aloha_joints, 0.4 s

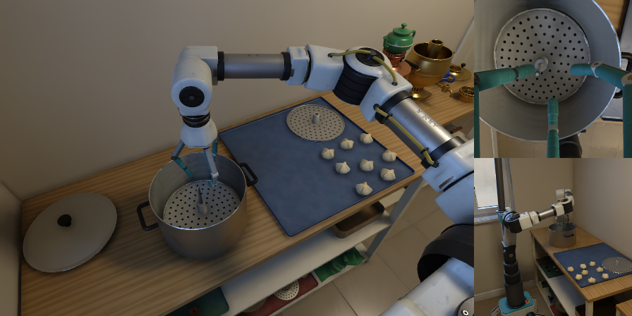R joints 105 10 -90 74 -84 93 3, 565 100 206, 8 0 -100, -48 -88 -4, 54, tips 0 -34 200, 29 16 200, -29 17 200. Torso joints 322. Base. Camera 71 262 799, 61 -33 -72, -51 -86 -4
[1.827, 0.169, -1.567, 1.288, -1.474, 1.622, 0.049, 0.31, 0.000, -0.034, 0.200, 0.029, 0.016, 0.200, -0.029, 0.017, 0.200, 0.322, 0.000, 0.000, 0.000]

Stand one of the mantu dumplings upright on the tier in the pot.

[1.879, 0.523, -1.570, 1.811, -1.711, 1.465, 0.225, 0.32, 0.000, -0.034, 0.200, 0.029, 0.017, 0.200, -0.029, 0.017, 0.200, 0.322, 0.000, 0.000, 0.000]
